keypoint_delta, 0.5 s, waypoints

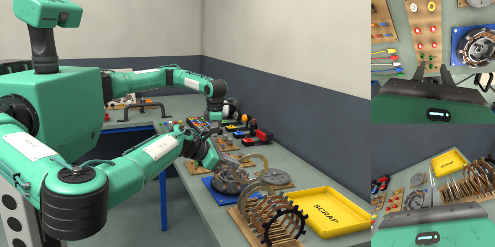R 152 401 783, 84 47 26, 19 20 -96, 2. L 118 440 1097, 0 100 0, 1 0 -100, 40. Base. Camera 585, 0 33 95, 100 0 0

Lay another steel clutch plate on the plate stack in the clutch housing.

R480518545511470504503484519 L500500500 B500500500
